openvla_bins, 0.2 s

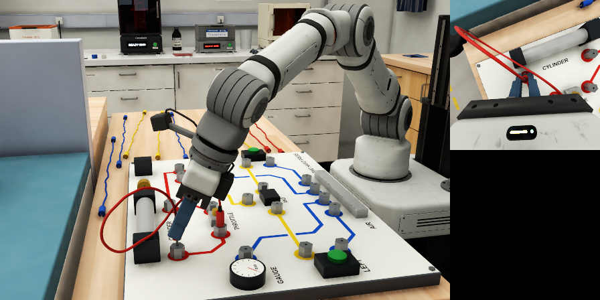R -72 120 698, -40 86 31, 8 -31 95, 12. Base. Camera 402, 0 -95 -31

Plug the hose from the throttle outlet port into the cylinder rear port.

128 130 129 128 128 128 0 128 128 128
